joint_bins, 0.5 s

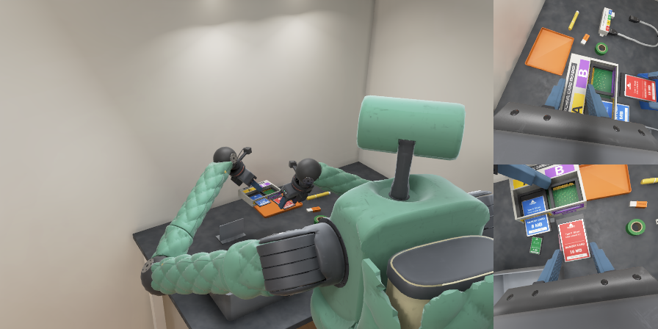R joints 51 30 -57 123 38 -99 -126, 704 -18 210, 48 13 -86, 26 -97 0, 53. L joints 51 31 -44 97 -105 77 -28, 857 58 215, 17 -62 -77, -96 -26 0, 39. Torso joints 715. Base. Camera -660 577 1150, 84 -27 -46, -31 -95 -2

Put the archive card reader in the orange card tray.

130 127 128 121 130 134 123 100 128 128 128 128 128 128 128 68 128 128 128 128
